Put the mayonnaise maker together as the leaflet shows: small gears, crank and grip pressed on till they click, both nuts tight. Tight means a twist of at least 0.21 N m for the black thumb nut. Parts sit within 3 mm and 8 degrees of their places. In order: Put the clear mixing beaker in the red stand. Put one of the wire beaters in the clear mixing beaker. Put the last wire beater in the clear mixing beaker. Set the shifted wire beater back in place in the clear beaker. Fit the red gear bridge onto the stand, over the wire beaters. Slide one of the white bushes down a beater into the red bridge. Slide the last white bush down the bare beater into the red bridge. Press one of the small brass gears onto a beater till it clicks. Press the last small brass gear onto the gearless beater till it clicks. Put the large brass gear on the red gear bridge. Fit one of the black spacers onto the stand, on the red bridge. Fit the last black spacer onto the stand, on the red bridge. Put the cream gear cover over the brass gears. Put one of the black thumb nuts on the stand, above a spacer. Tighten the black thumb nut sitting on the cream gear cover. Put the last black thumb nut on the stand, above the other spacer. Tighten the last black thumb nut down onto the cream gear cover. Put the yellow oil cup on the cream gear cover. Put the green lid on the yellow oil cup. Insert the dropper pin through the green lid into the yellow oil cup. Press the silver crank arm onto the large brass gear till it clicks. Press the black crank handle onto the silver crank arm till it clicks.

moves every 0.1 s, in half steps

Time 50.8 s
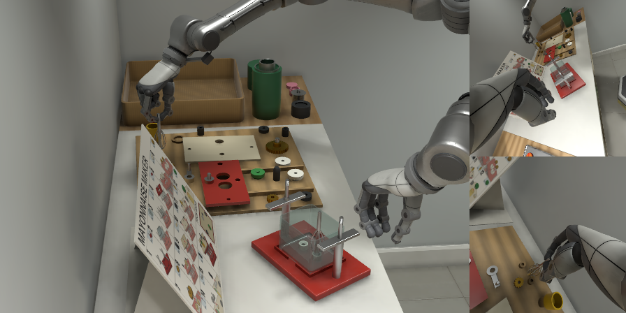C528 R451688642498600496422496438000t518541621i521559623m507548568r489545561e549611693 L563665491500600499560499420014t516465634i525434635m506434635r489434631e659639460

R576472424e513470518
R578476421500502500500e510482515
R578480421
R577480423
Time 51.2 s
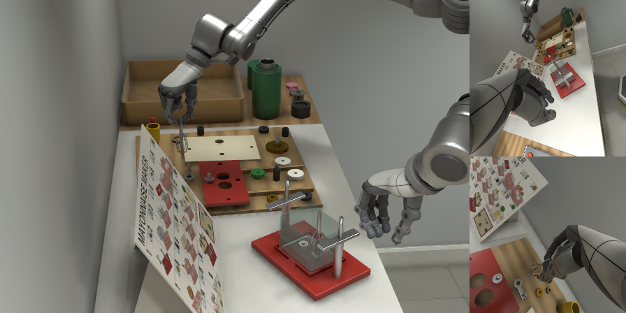C528 R467683626497600497421496439000t518541621i521559623m507548568r489547560e553606698 L563665491500600499560499420014t516465634i525434635m506434635r489434631e659639460

R578482421499502497500
R578480421
R578480421500502500500
R577480423
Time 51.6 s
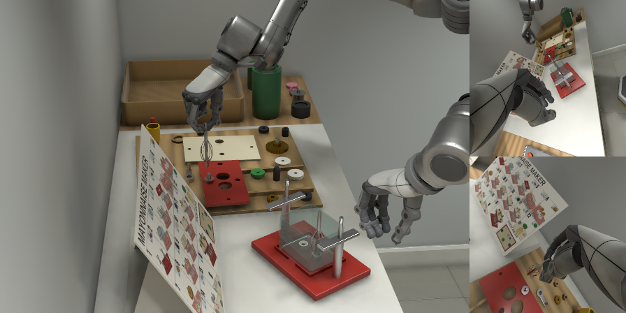C528 R483679610497600497420496441000t518541621i521559623m507548568r489547560e553607698 L563665491500600499560499420014t516465634i525434635m506434635r489434631e659639460

R577482423
R575480422e478510468
R575480422501502498500e474510459
R578480421e471512456
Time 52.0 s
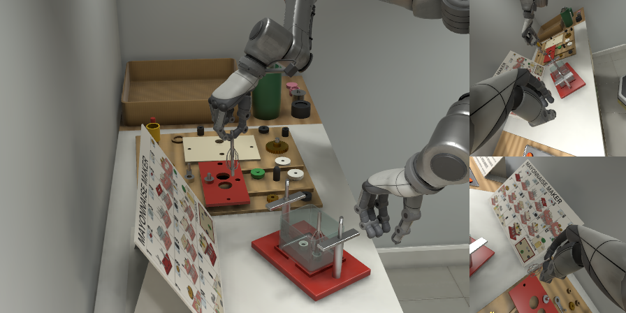C528 R498676593497600497419496441000t518541621i521559623m507548568r489547560e549608693 L563665491500600499560499420014t516465634i525434635m506434635r489434631e659639460

R578482421
R577480423500500500500
R577482423500502500500
R575480422e467516426 Le496500500
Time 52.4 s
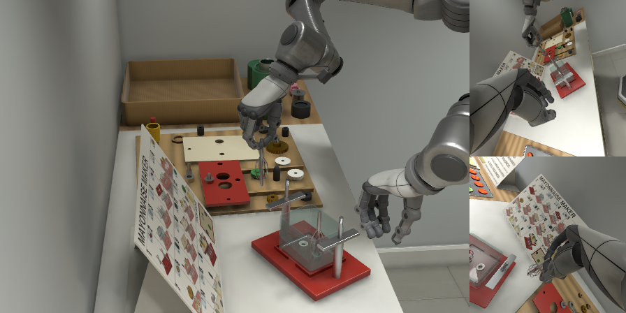C528 R514672577497600497418496442000t518541621i521559623m507548568r489547560e543612682 L563665491500600499560499420014t516465634i525434635m506434635r489434631e659638460

R575482422
R577486423502500501500
R571496429
R561510439
